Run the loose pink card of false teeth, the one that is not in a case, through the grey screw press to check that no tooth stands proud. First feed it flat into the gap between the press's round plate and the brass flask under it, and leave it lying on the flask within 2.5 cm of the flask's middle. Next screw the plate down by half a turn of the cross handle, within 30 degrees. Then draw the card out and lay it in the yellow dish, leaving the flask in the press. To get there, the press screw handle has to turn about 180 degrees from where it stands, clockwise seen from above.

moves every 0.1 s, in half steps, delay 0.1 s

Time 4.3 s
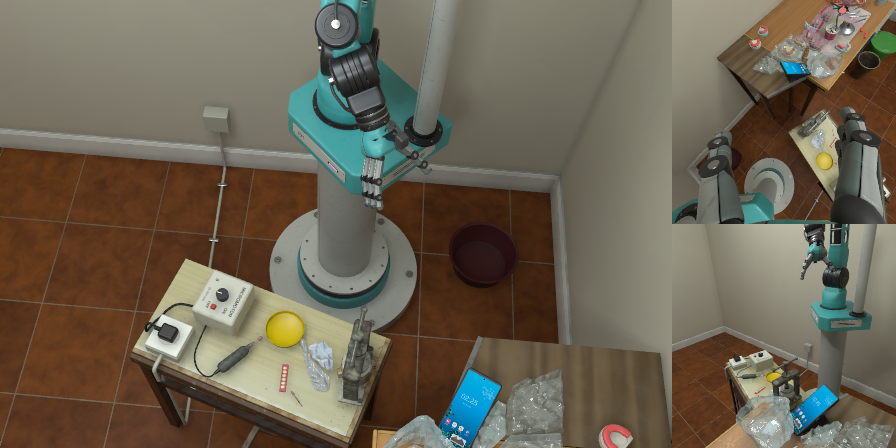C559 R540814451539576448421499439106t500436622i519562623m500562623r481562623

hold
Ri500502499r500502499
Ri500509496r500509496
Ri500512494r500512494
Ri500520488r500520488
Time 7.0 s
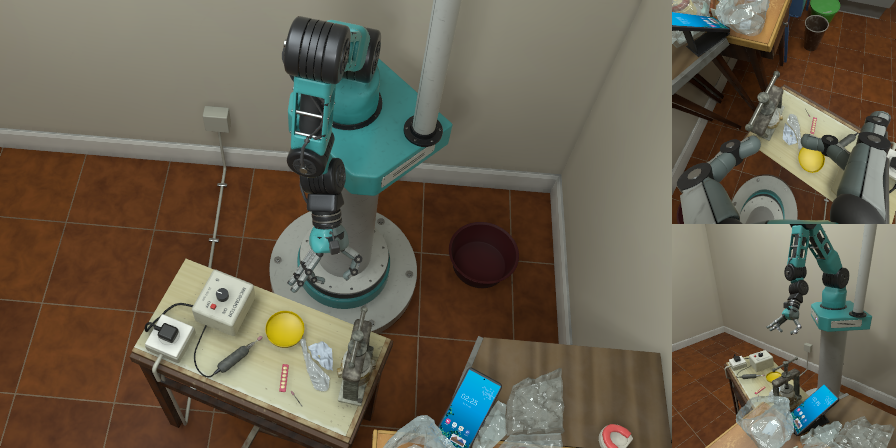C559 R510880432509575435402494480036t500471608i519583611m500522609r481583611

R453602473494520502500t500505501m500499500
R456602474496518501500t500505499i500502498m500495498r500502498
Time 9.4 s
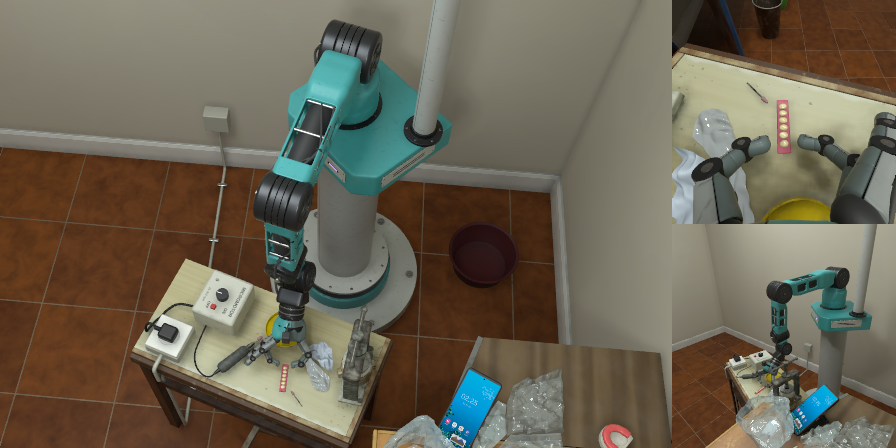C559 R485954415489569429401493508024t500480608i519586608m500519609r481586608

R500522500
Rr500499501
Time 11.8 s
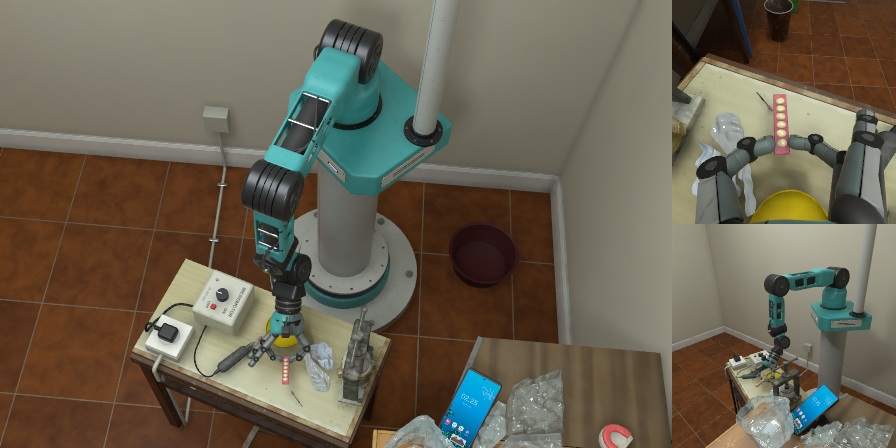C559 R485943415496570428400492498011t500484607i519575617m500510609r481579615

R518468503503444500500t500503498i500498501m500494497
R521478504503442500500t500504498i500495503r500500499
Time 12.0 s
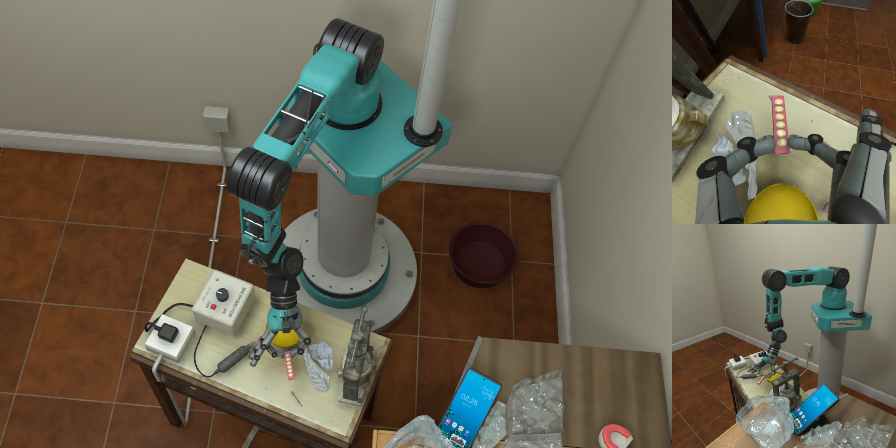C559 R487938416508570429402492481011t500484608i519577616m500510609r481577616

R521486504502442499500i500494503m500494497r500499501
R521488504503442500500i500494503
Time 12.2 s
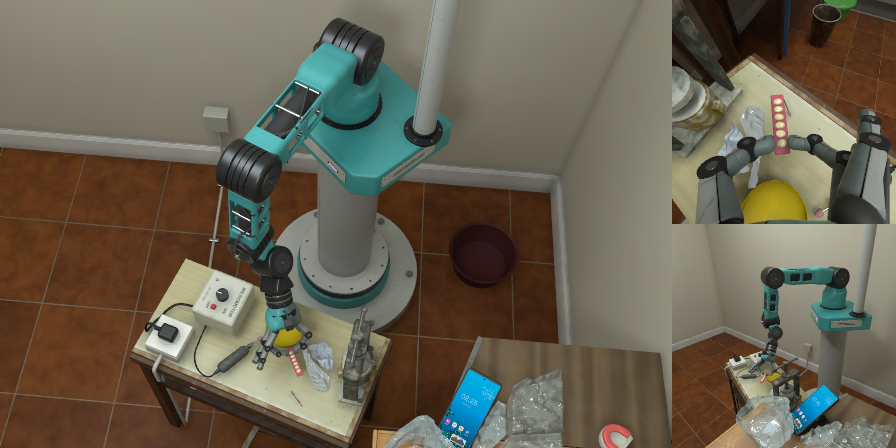C559 R489935416522571433408492462010t500485608i519575617m500509609r481577616

R521492504503442500500i500494503r500495503
R522494502503442500500i500495503r500497502
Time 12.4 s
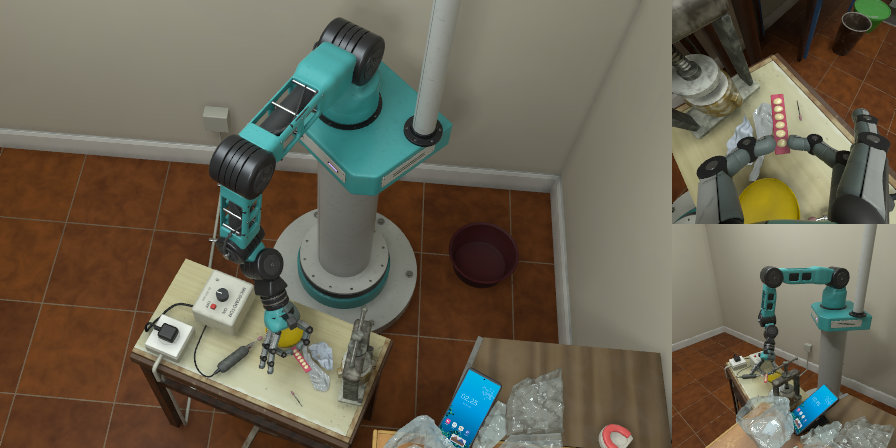C559 R492934417535571440418492443010t500485608i519571619m500509609r481576616

R522498502503442500500t500502498i500498501m500497498r500499500
R521498501501444502500t500502499i500503499m500498499r500501499
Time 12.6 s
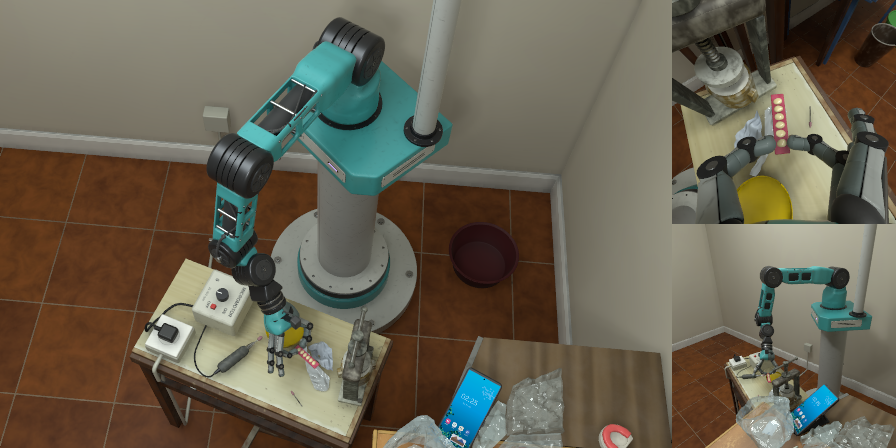C559 R494933417547572449431493428010t500485608i519568621m500509609r481573619

R521500501501446502500i500506497r500502498
R521500501501450502500i500506497r500501499
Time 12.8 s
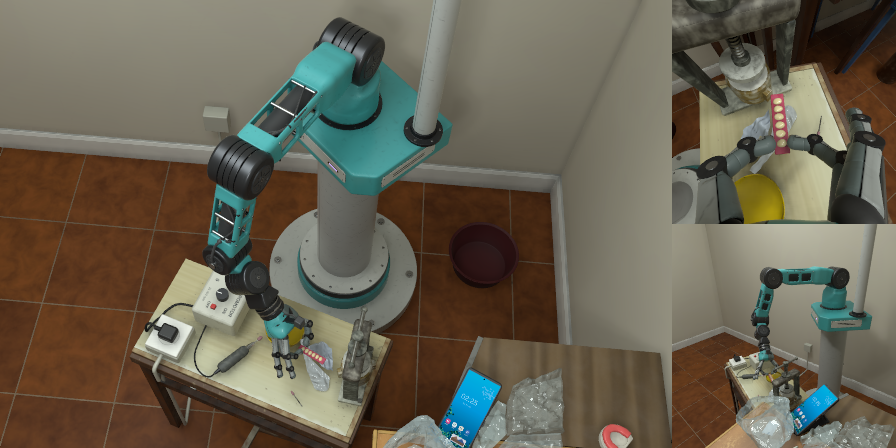C559 R497933417556572459448492415010t500485607i519568621m500509609r481573618

R518500501503460500500t500503499i500505497m500496498
R513500500502472499500
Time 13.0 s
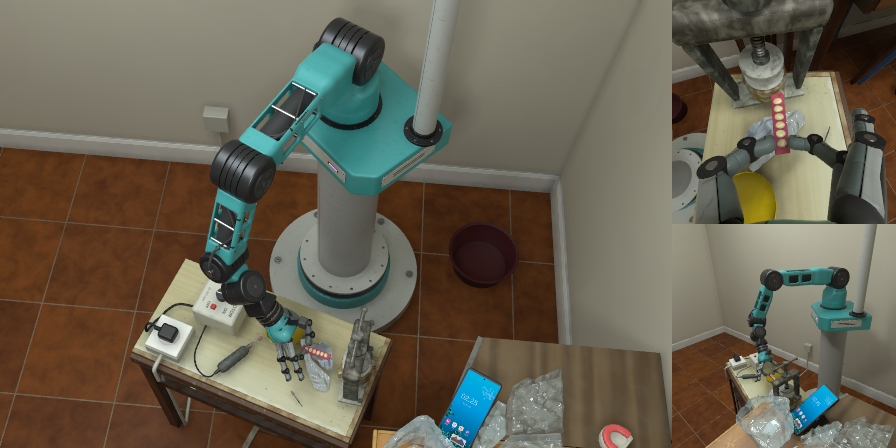C559 R499933418562573470464492407010t500485607i519572619m500510609r481574617

R507500502500486500500
R503500500500494500500
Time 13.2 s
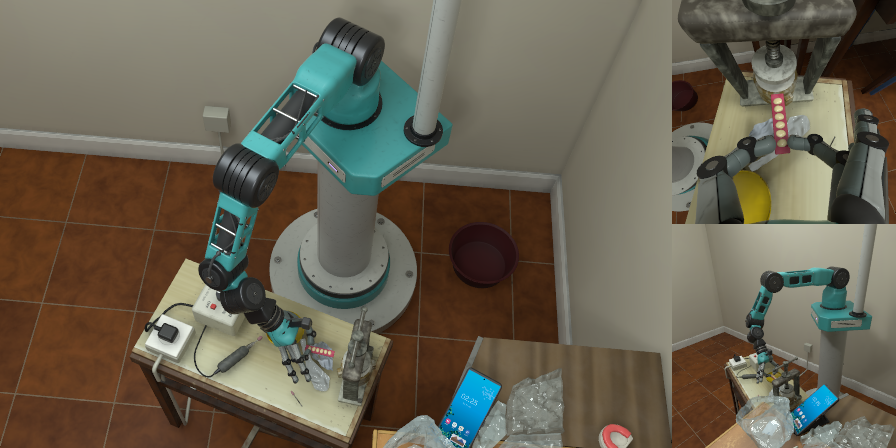C559 R500933418565573478475493403010t500485608i519574618m500510609r481574617

Ri500501499r500501499
hold
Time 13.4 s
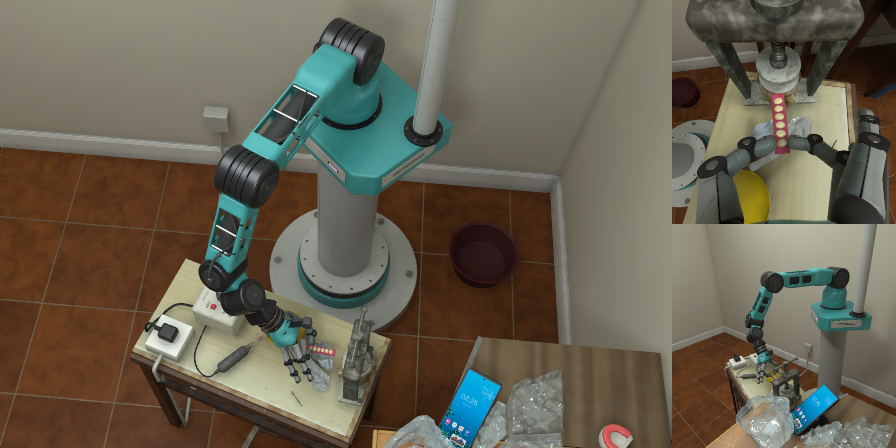C559 R501933418565573479477493403010t500485608i519575617m500510609r481574617

hold
R500508500499502498500
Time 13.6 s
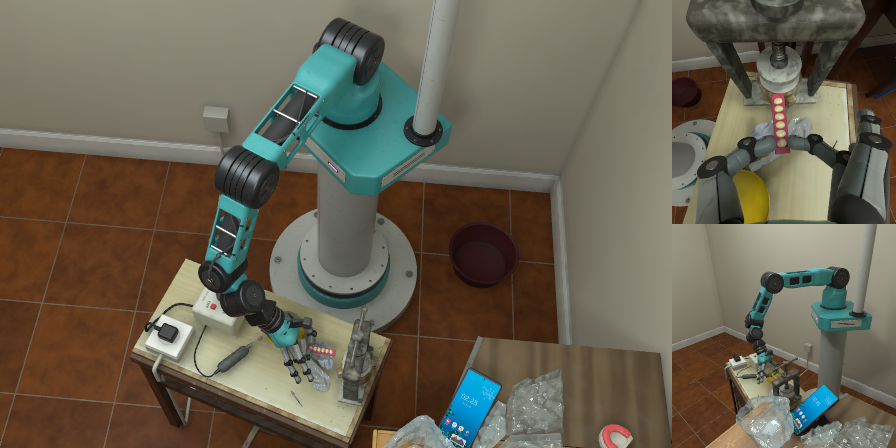C559 R501933418565573480477493403010t500485608i519575617m500510609r481575617

R501518502499504498500
R501528502499508498500
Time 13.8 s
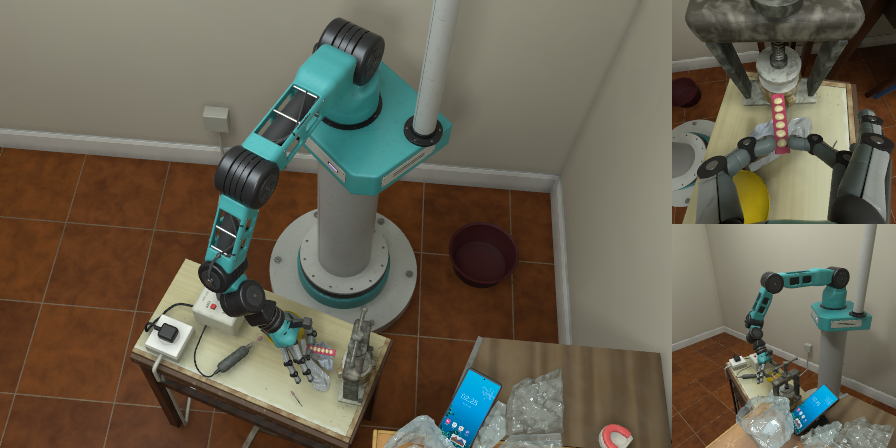C559 R501933418566573479477493403010t500485608i519575616m500510609r481575616

R503530500500508497500
R504524499
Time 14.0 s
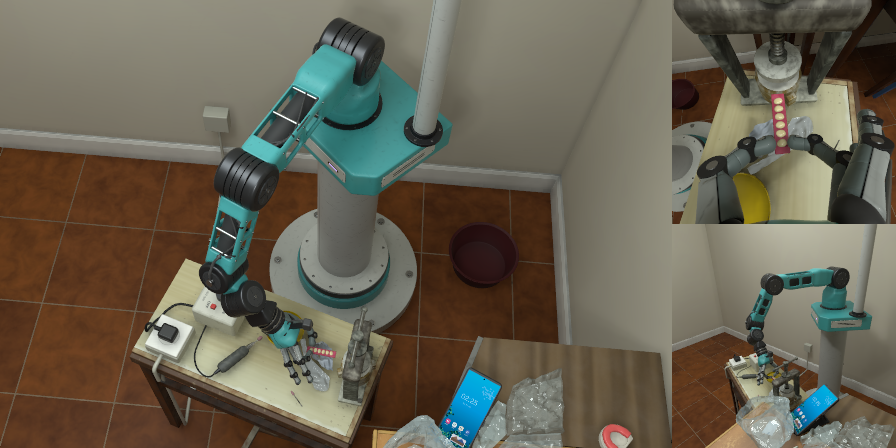C559 R501936418565572478475493404010t500485608i519575616m500510609r481575616

R509514498500502500500
R516506495
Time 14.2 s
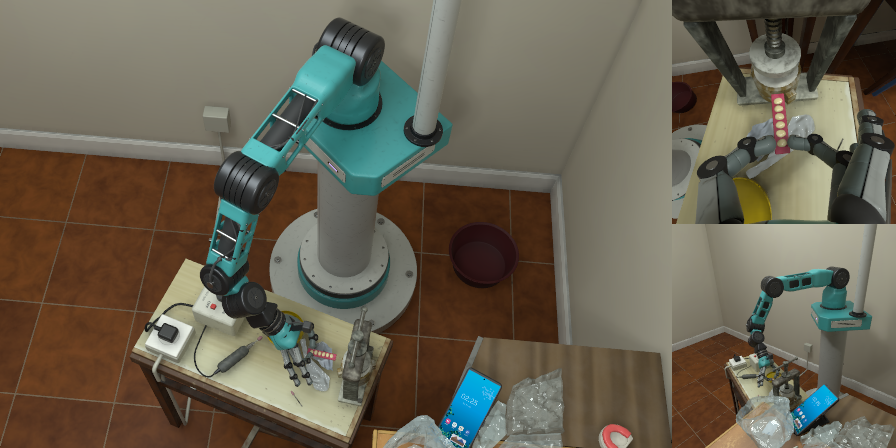C559 R501939418566572476473494404010t500485608i519575616m500510609r481575616

R526502494
R538500490
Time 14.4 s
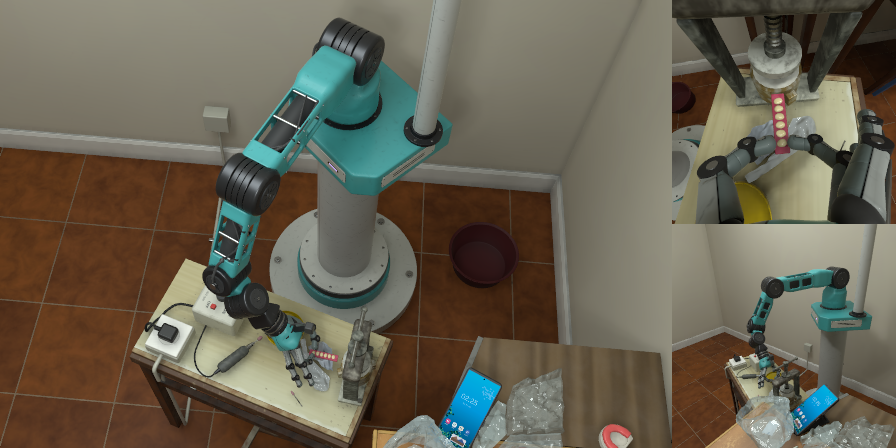C559 R503940418565572476472493404010t500485608i519575616m500510609r481575616

R547500488
R548500487
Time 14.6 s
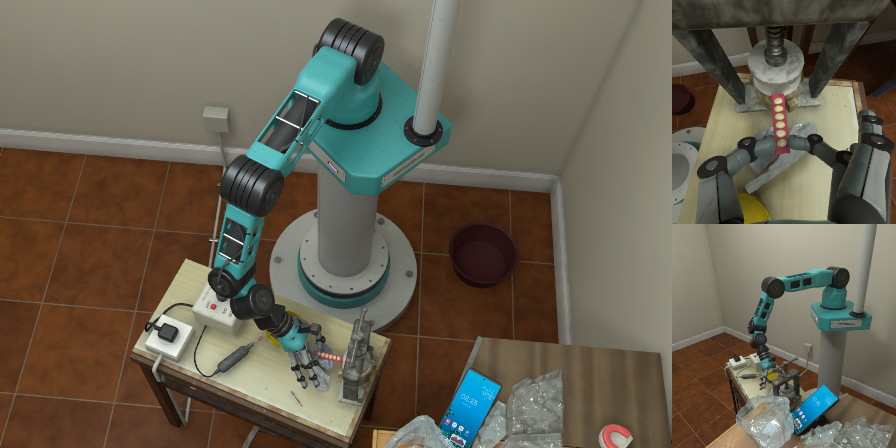C559 R507940417565572476472493404010t500485608i519575616m500510609r481575616

R547500488
R537502491
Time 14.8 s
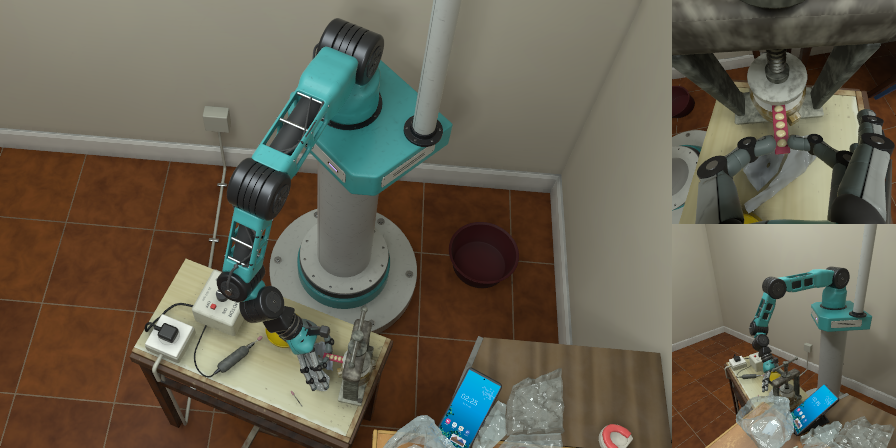C559 R512940416565572476472493404010t500485608i519575616m500510609r481575616

R522506495
R512508498
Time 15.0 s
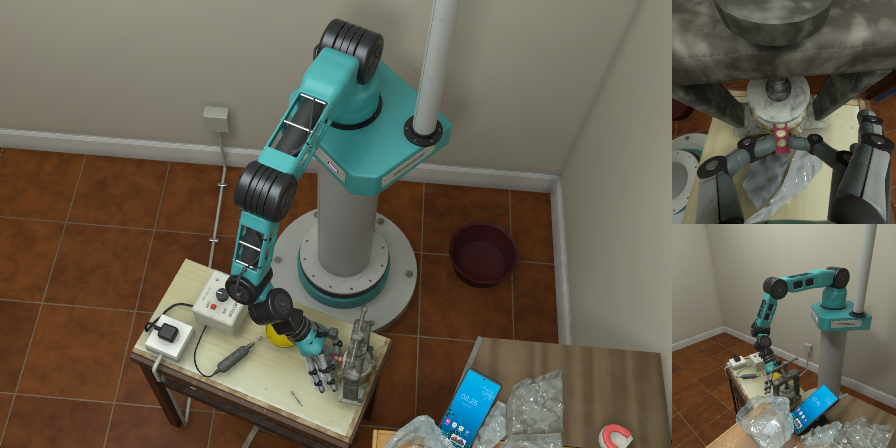C559 R516940415565572476472493404010t500485608i519575616m500510609r481575616

R504506499t500502499m500497499
R502504499t500501500m500499500
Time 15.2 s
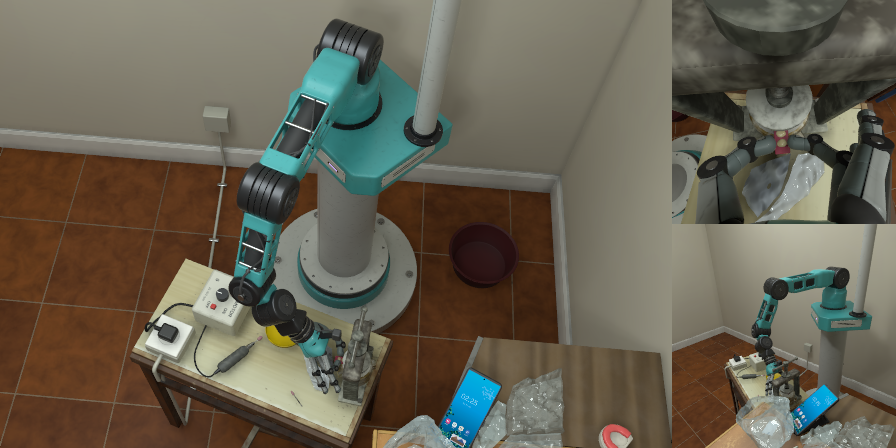C559 R517941415565572476472493404010t500485608i519575616m500510609r481575616

R500502500t500499500m500501500
hold
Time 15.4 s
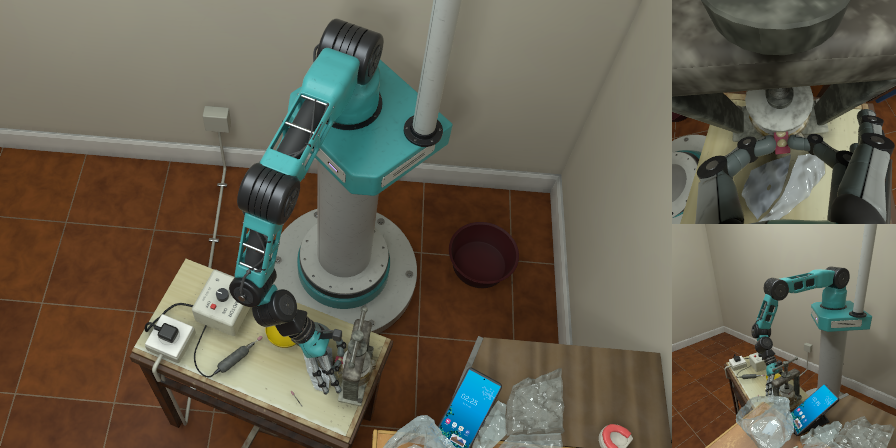C559 R517941415565572476472493404010t500485608i519575616m500510609r481575616

Rt500498500m500502500
Rt500498500
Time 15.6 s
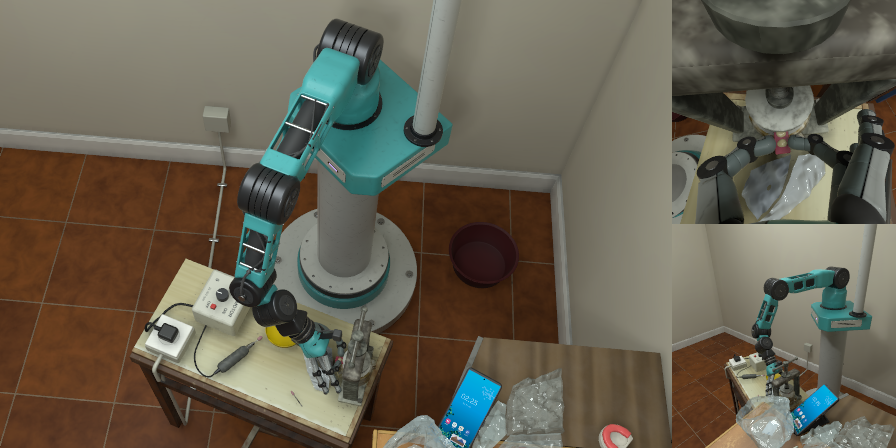C559 R517941415565572476472493404011t500485608i519575616m500510609r481575616

Rt500496500m500504500
Rt500494500i500503498m500508500r500504498
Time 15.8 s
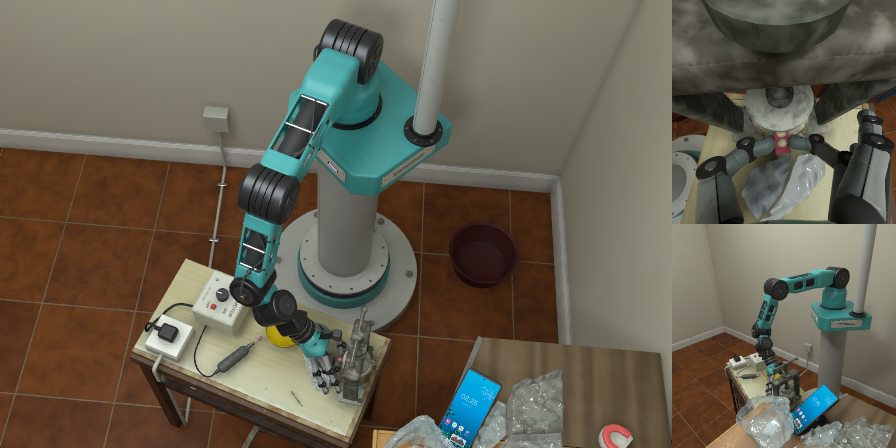C559 R517941415565572476472493404013t500484608i519575616m500511609r481575616

Rt500496500i500507495r500506496
Rt500498500i500508494r500508494
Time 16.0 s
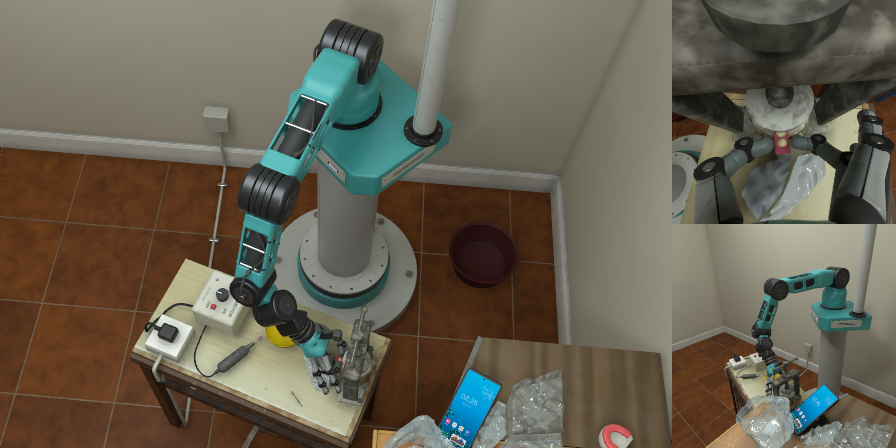C559 R517941415565572476472493404018t500481608i519576616m500514609r481576616

Ri500507495r500507495
Ri500505496
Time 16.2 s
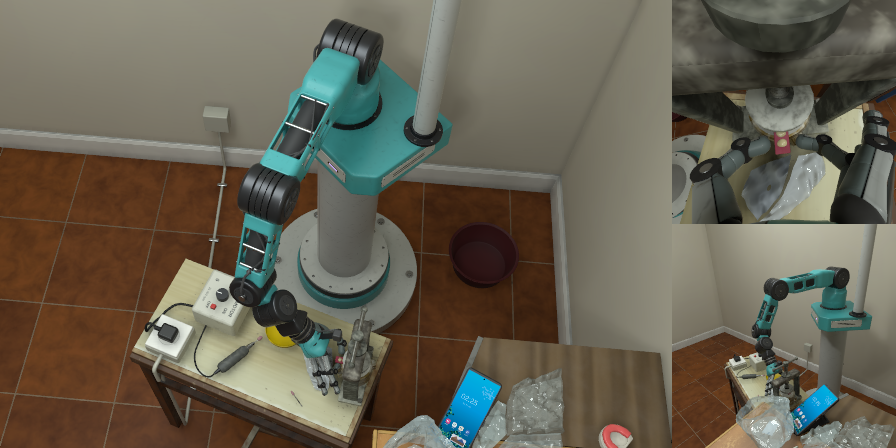C559 R517941415565572476472493404024t500479607i519580613m500518609r481580613

Rr500503497
hold
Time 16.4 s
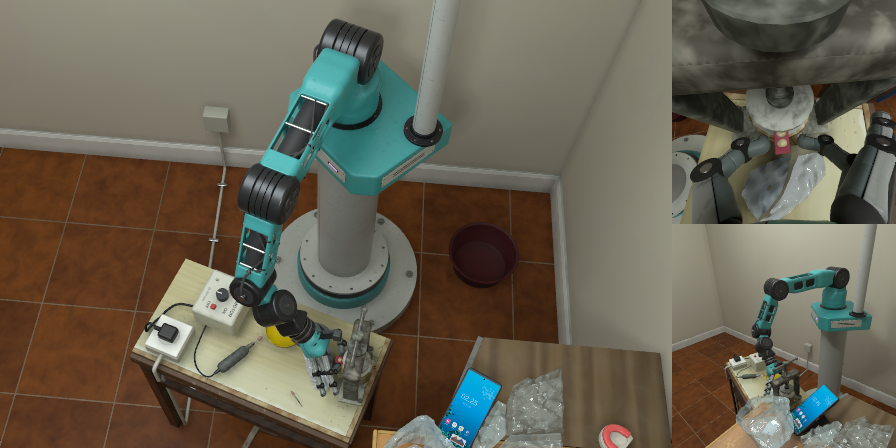C559 R517941415565572476472493404025t500479607i519584610m500519609r481585610

Ri500501499
Ri500501499
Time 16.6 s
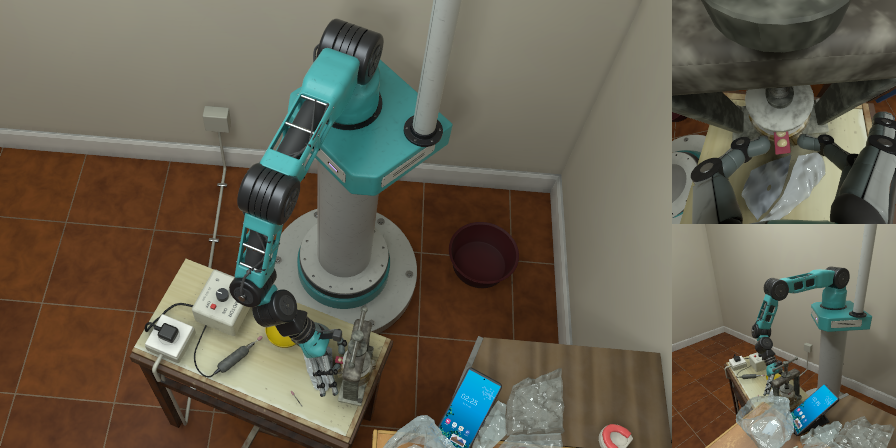C559 R517941415565572476472493404025t500479607i519585609m500519609r481584610

Rr500502498
R497500500r500502498
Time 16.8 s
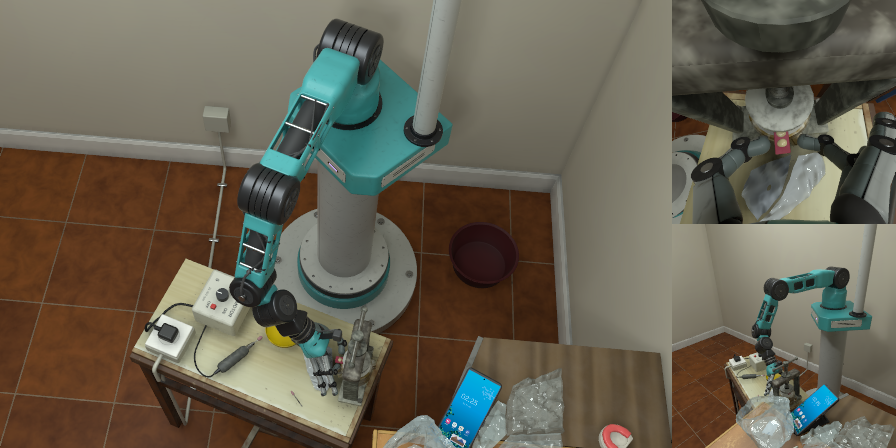C559 R517941415565572476472493404025t500479608i519586609m500519609r481583612

R483496504r500502498
R465488510r500504496
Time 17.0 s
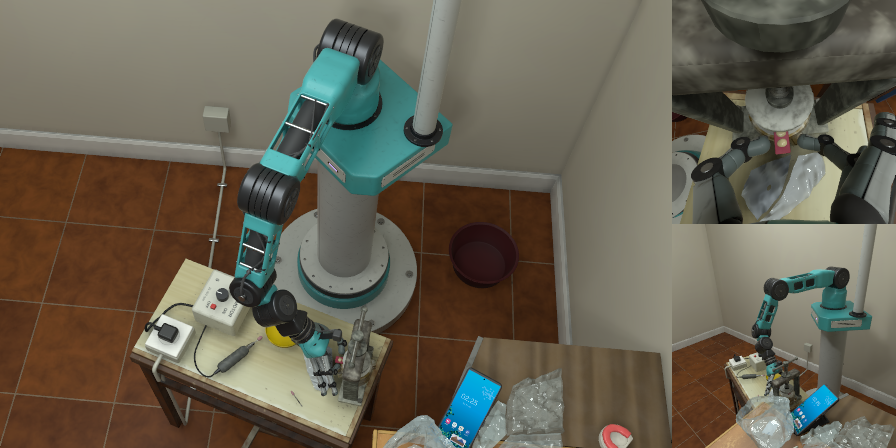C559 R517941415565572476472493404025t500479608i519586608m500519609r481582612

R454464516497496502500
R453440517493492508500t500499500m500501500
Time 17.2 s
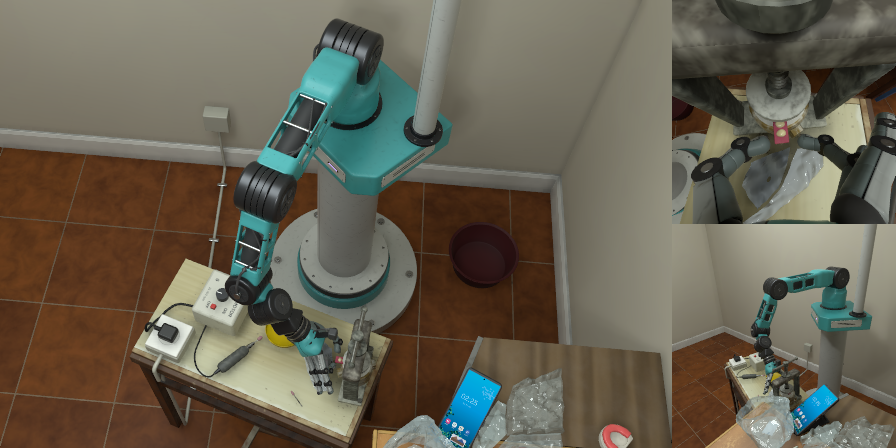C559 R514940415565572476472493404025t500479608i519586608m500519609r481581613

R461418516488482520500
R472406512482470532500m500502500
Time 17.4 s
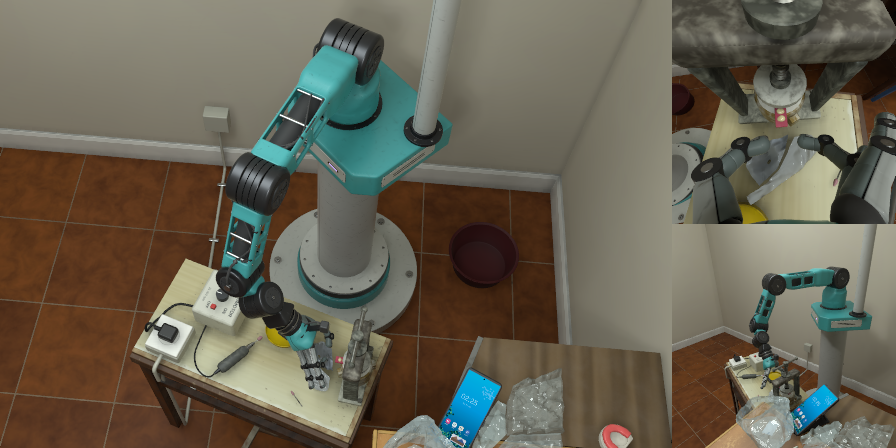C559 R509934417564573476475490404025t500479608i519586608m500519609r481582612

R485396507475458543500t500498500m500502500
R493394503472450551500t500499500
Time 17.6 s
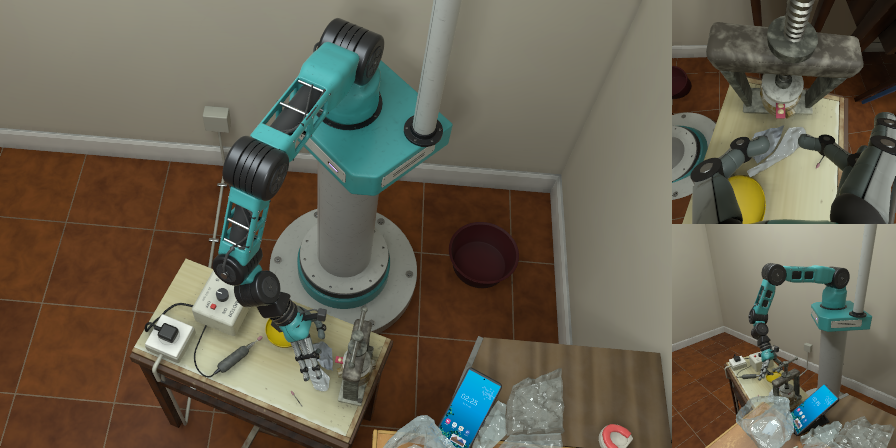C559 R505925419559578477486482403026t500479608i519586608m500520609r481582612

R503398498471446557500t500497500m500503499
R514404489471442559500
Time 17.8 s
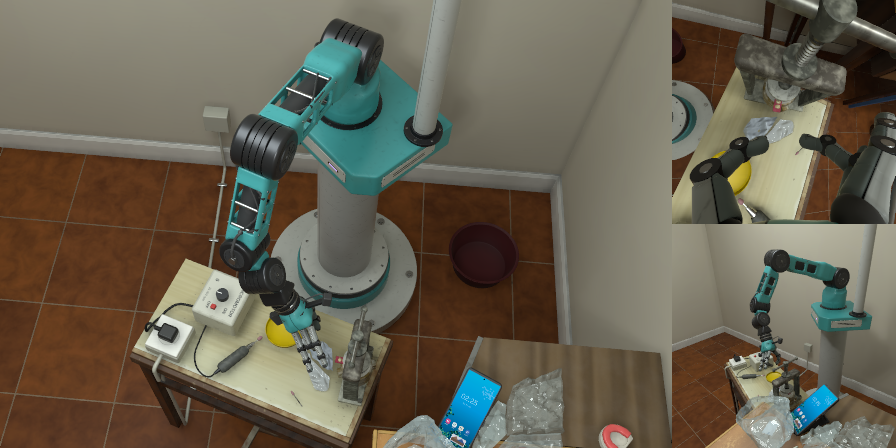C559 R504914419548584477507470405028t500478607i519586608m500521610r481582612

R534422473474436557500m500502500
R553442458480430555500
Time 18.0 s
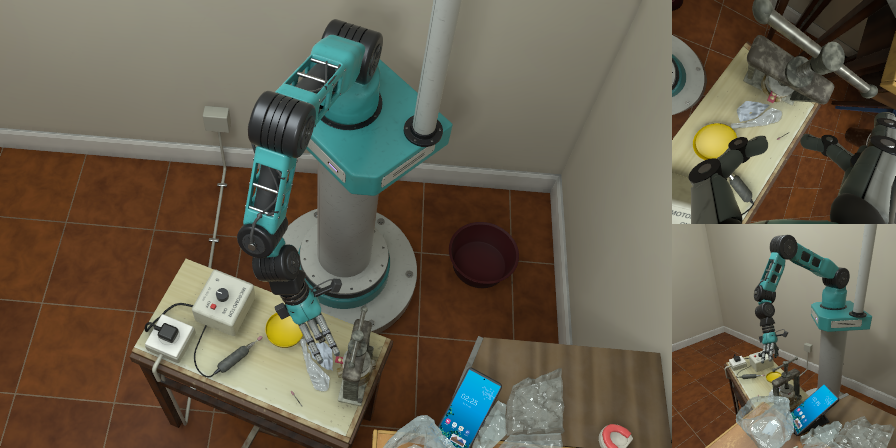C559 R505904418535590476532464413031t500477607i519586608m500522609r481582612

R566462448486426552500
R567474446489426550500
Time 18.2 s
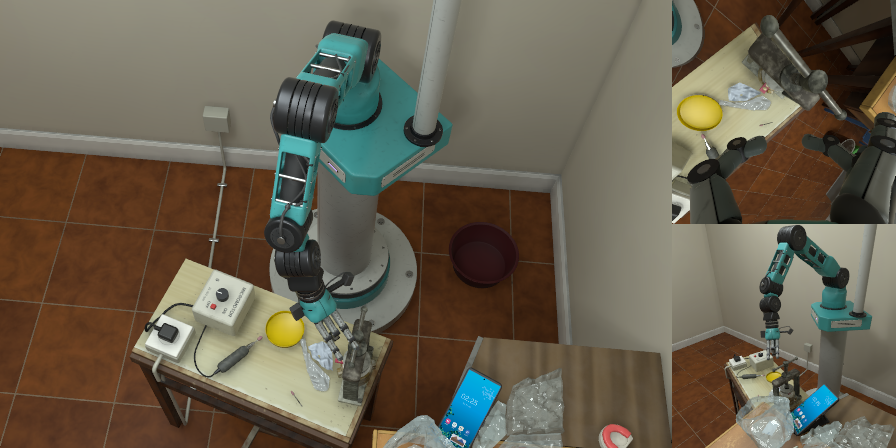C559 R510898414523594475560466427033t500476607i519586608m500523609r481582612

R562488450491432543500
R554500459495442535500
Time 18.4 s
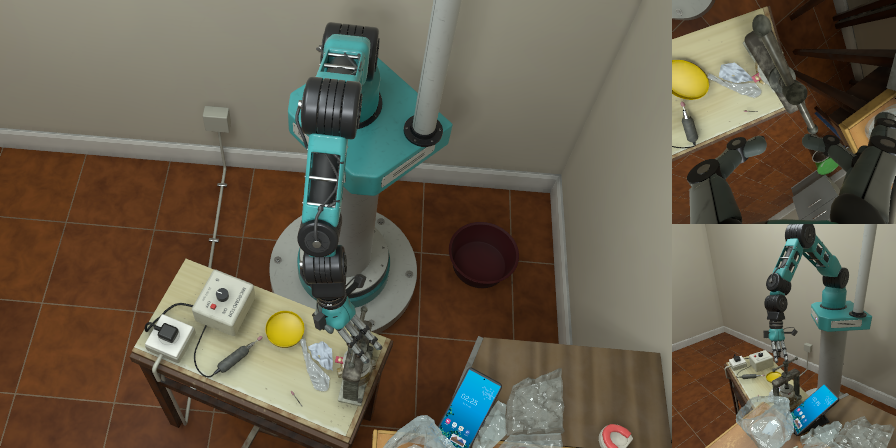C559 R517895409513596475582476448033t500476607i519586608m500523609r481582612

R534522473496462524500
R519540485498478514500
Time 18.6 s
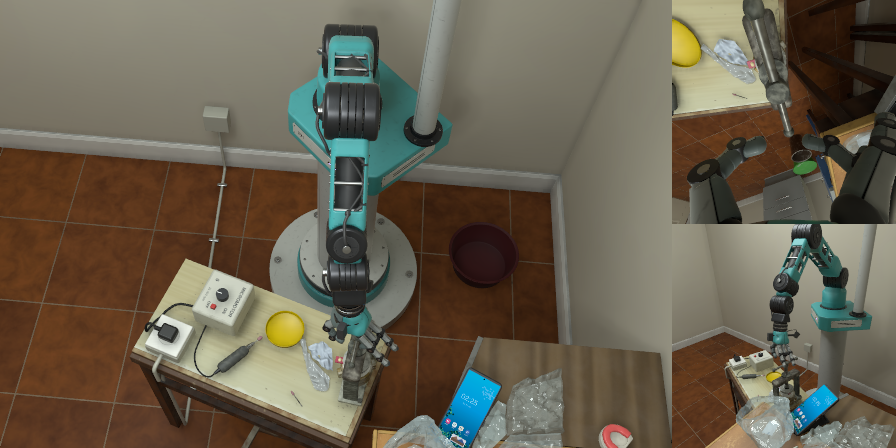C559 R522895404505597475594486468033t500476607i519586608m500523609r481582612

R506548495499488508500
R503542498
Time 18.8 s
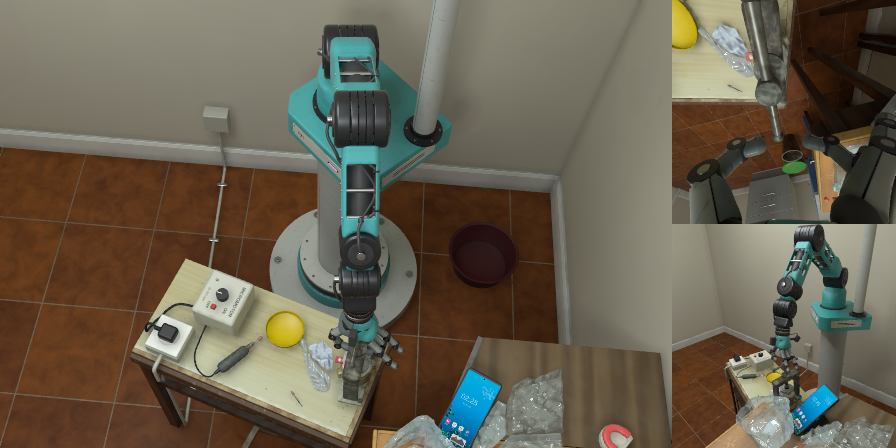C559 R524899403502597475597492476033t500476607i519586608m500523609r481582612

R500526500
hold
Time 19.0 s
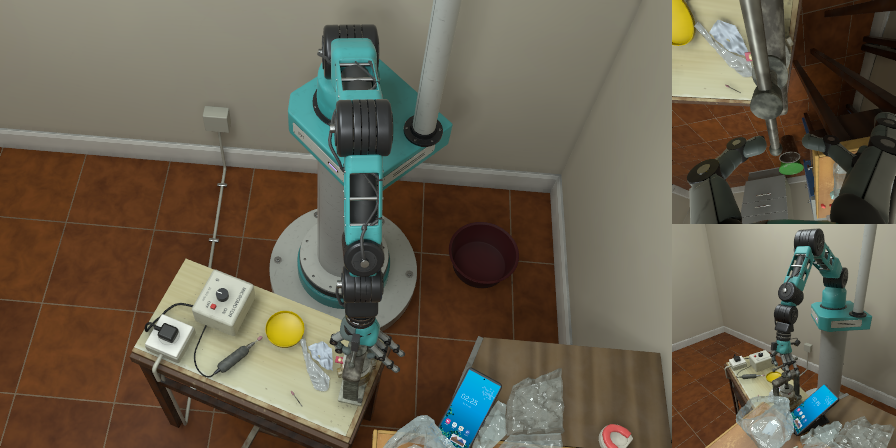C559 R525903402501597474597493479033t500476607i519586608m500523609r481582612

hold
hold
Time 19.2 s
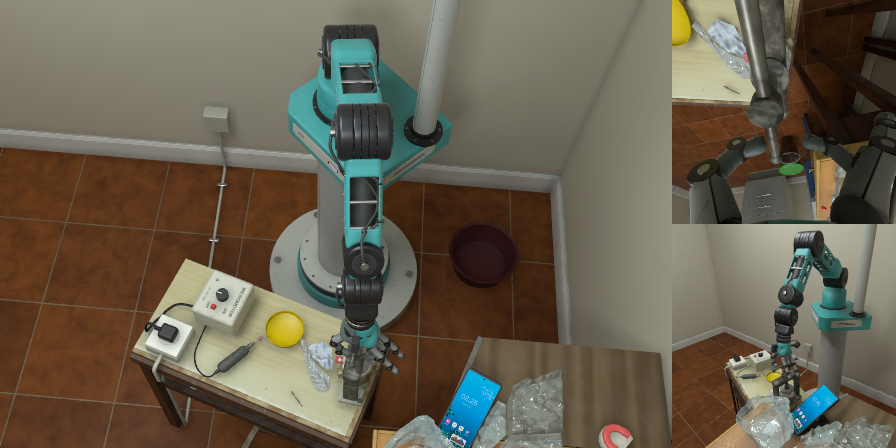C559 R525905402501597474597493479033t500476607i519586608m500523609r481582612

R497500505500502500500t500505500m500496500
R490500510499504498500t500506500m500495500
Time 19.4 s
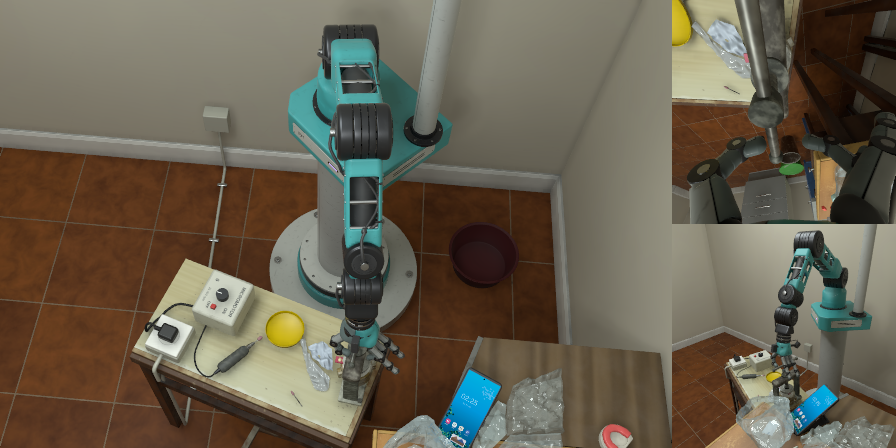C559 R525905402501597474597493479033t500476607i519586608m500523609r481582612

R486500511500510497500m500495500
R486500511501518494500m500495500
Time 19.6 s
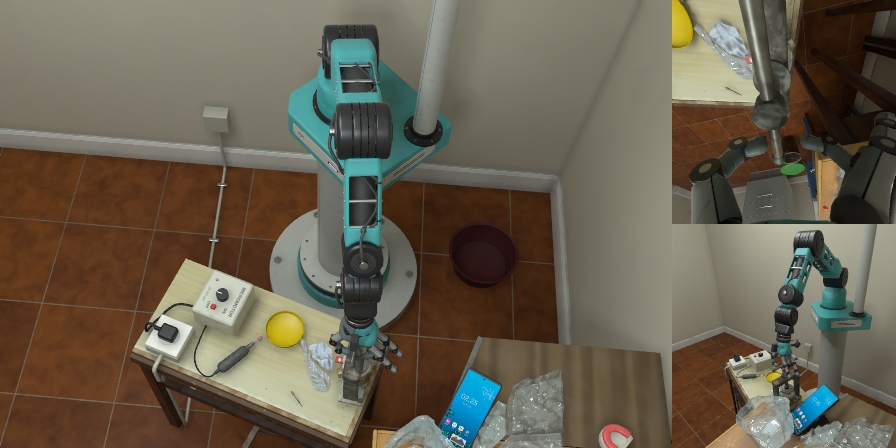C559 R524905403501597474597493477028t500478607i519586608m500521609r481582612

R486500508501530492500m500495500
R483500508501542489500m500495500
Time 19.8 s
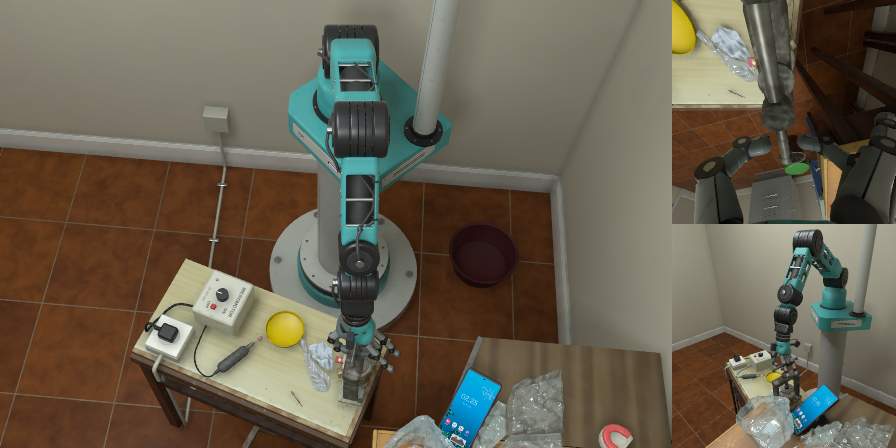C559 R523905404501597474595491472023t500481607i519586608m500518609r481582612

R480500511500560484500t500502500m500495500
R477502516501576479500t500503500m500499500
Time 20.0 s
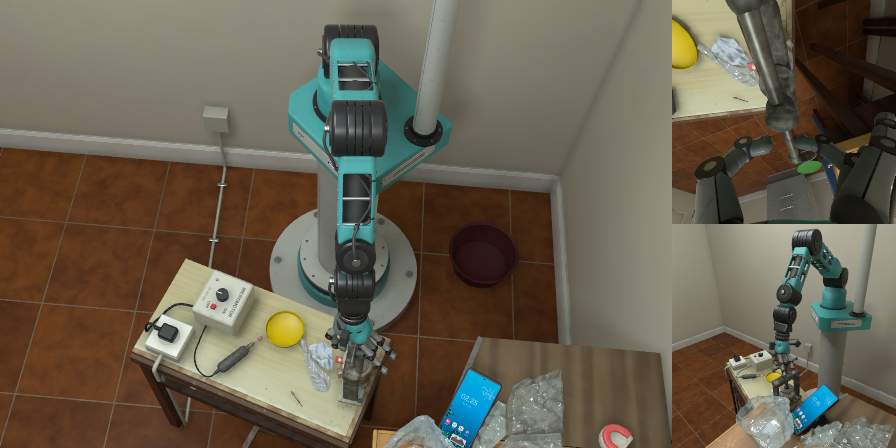C559 R521905405501597474590488458020t500482608i519586608m500516610r481582612

R476502524500592474500t500504500m500500499
R478502530500602472500t500504500
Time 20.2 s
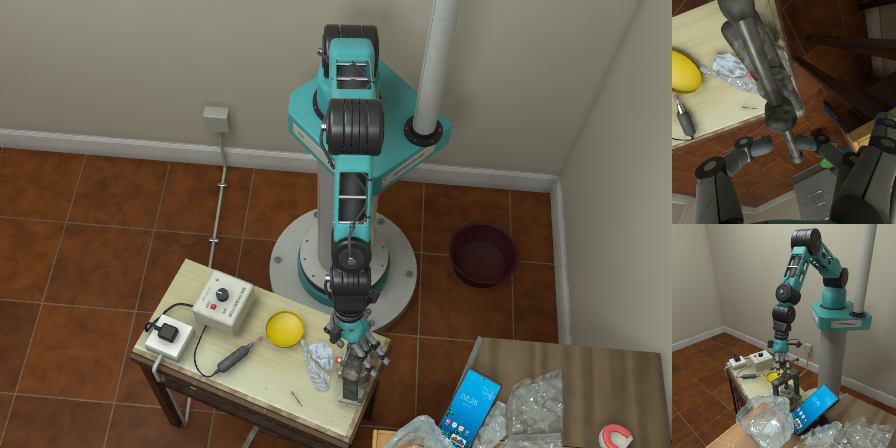C559 R519905407501597474575482436019t500482608i519586608m500516610r481582612

R485500535500608472500t500504500
R492502537502608470500t500504500
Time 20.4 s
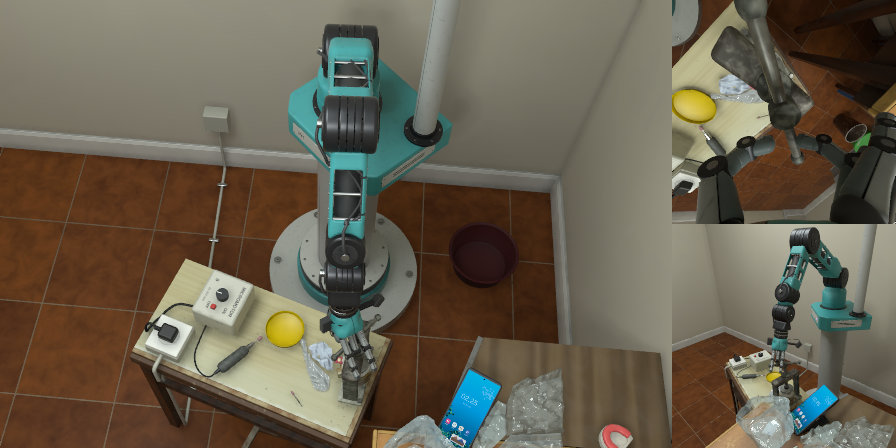C559 R516905410501597474545476414019t500484608i519586608m500518610r481582612

R500502538501610469500
R507502538501612469500t500503500m500499499
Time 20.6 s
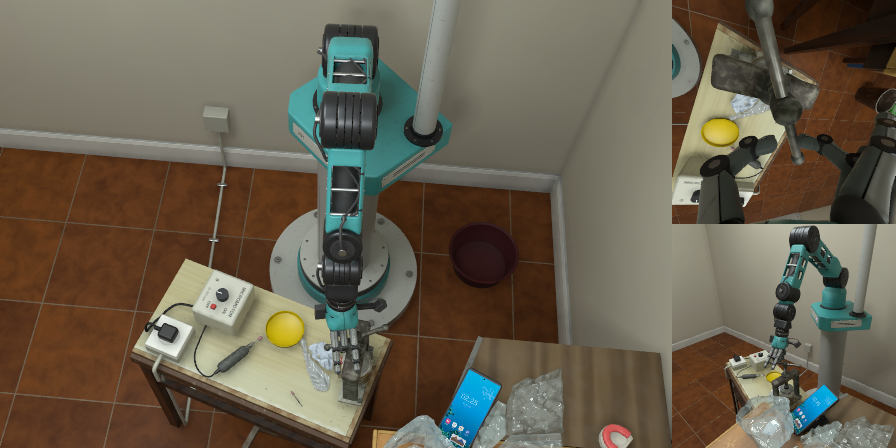C559 R515905413501597474506474404017t500486608i519586608m500518610r481582612

R516502536501614469500t500503500
R523502532502612470500t500499499i500499501m500496498r500503497
